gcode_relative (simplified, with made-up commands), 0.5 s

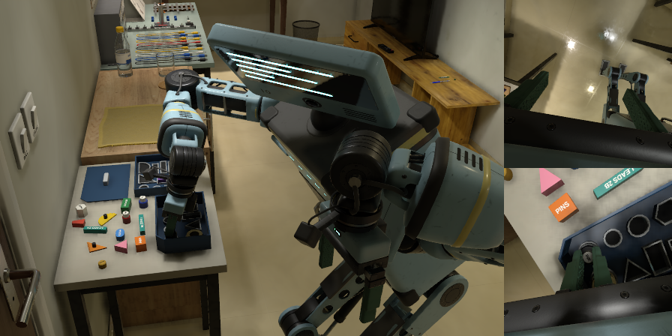R 442 -211 829, 24 -11 -97, -45 -89 -1, 14. L 297 361 1095, 0 0 -100, 0 -100 0, 110. Base. Camera 636 839 1641, -32 -80 -52, -93 37 0

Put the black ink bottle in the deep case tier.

T1 G91 G1 X0.5 Y-0.2 Z-7.2 A0.0 B0.0 C0.0 S29.2
